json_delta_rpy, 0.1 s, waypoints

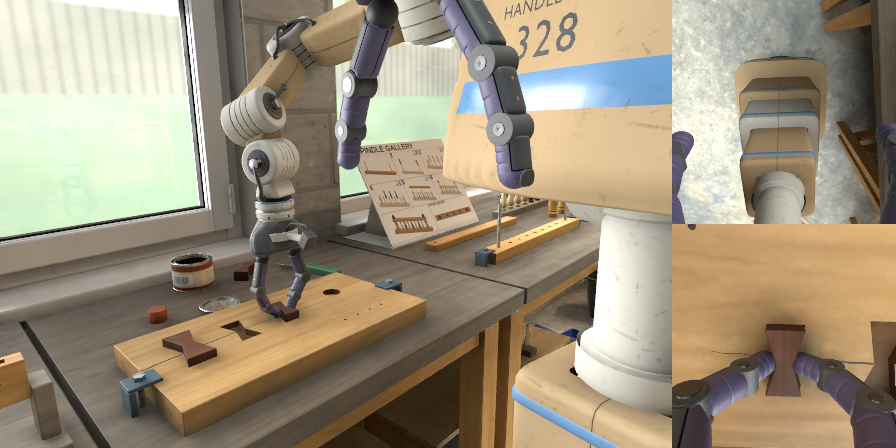R 187 -455 47, -1 0 -100, 99 17 -1, 10, tips 0 -14 146, 0 13 146. L 283 -26 316, 0 0 -100, 0 -100 0, 126, tips 0 75 146, 0 -74 147. Base. Camera 480 198 338, -51 -83 -22, -85 53 -4

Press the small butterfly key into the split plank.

{"right": {"position": {"x": 0.1, "y": -0.1, "z": -0.8}, "rotation": {"roll": 0.1, "pitch": -0.7, "yaw": 0.4}, "grip": 0.12, "thumb": {"thumb_x": 0.0, "thumb_y": -2.7, "thumb_z": -0.2}, "index": {"index_x": 0.0, "index_y": 2.5, "index_z": -0.2}}, "left": {"position": {"x": 0.4, "y": 0.2, "z": -0.1}}, "base": {"forward": -0.4, "left": 0.5, "turn_left": 0.0}}
